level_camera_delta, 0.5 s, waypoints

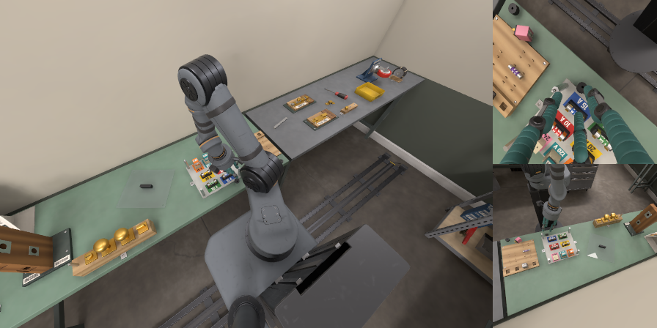R -65 738 461, 23 96 17, 46 5 -89, 45. Base. Camera 842, 0 82 57, 100 0 0

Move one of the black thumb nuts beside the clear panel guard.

R509510486499471504500 B500500500
